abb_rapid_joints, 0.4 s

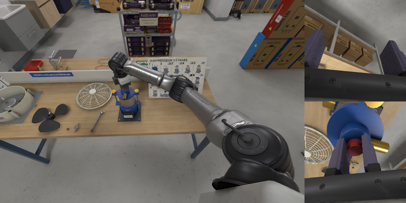R joints 49 46 -33 76 -123 105 132, 582 -455 255, 0 0 -100, -86 50 0, 23. L joints 125 30 -109 76 -60 96 9, 580 193 589, 1 -2 -100, -56 -83 1, 94. Torso joints 460. Base. Head -62 52. Camera 195 -66 802, 29 -54 -79, -88 -47 0
T_ROB_R: MoveAbsJ [49.4,46.0,-33.0,75.7,-123.4,104.9,131.6], vmax, fine, tool0;
T_ROB_R: g_MoveTo 23.5;
T_ROB_L: MoveAbsJ [125.4,29.8,-109.3,75.8,-60.2,95.7,8.9], vmax, fine, tool0;
T_ROB_L: g_MoveTo 94.0;
Set_torso [459.8];
Set_base [0.0,0.0,0.0];
Set_head [-62.2,52.2];

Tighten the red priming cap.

T_ROB_R: MoveAbsJ [47.6,43.9,-28.1,75.4,-126.9,107.2,154.5], vmax, fine, tool0;
T_ROB_R: g_MoveTo 34.5;
T_ROB_L: MoveAbsJ [125.4,29.8,-109.3,75.8,-60.2,95.6,8.9], vmax, fine, tool0;
Set_base [0.1,0.0,0.0];
